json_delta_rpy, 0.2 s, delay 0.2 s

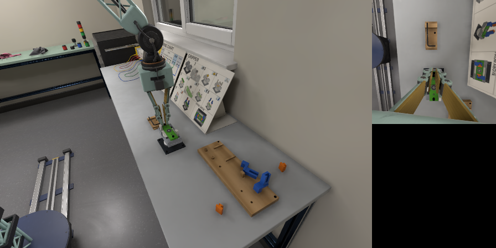R 878 -108 100, -1 1 -100, 99 -14 -1, 8. Base. Camera 695 -780 557, 32 75 -58, 89 -45 -8

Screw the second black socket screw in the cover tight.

{"arm": {"position": {"x": 3.7, "y": -1.9, "z": 0.0}, "rotation": {"roll": 0.0, "pitch": 0.0, "yaw": -17.3}, "grip": 0.00}}
